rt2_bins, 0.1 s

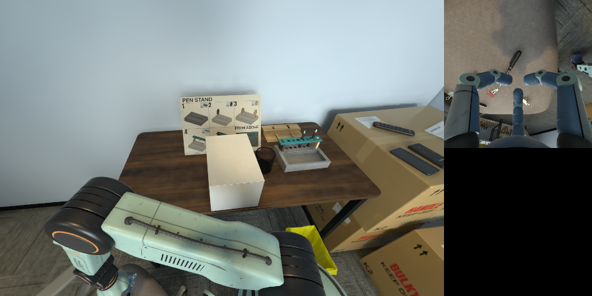R 395 257 545, -12 12 -98, -78 -63 2, 22, tips 0 -19 132, 16 10 132, -16 10 132. Base. Head -58 42. Camera 33 139 1384, 40 -63 -67, -85 -53 0

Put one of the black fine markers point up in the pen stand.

0 128 129 123 128 128 128 216 128 128 128 128 128 128 128 128 128 128 128 128 128 128
